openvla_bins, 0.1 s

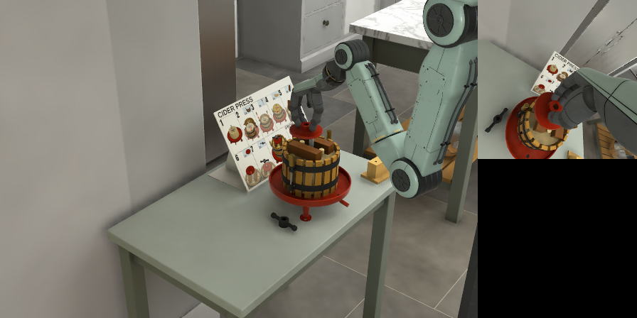R 192 -103 1770, 1 87 49, -66 -36 66, 25, tips 20 34 149, 30 79 150, 8 78 149, -14 51 67. Base. Camera 1072, -2 -87 -49

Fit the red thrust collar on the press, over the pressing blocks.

132 126 136 129 132 131 22 128 128 128 128 128 128 128 128 128 128 128 128 128 128 128
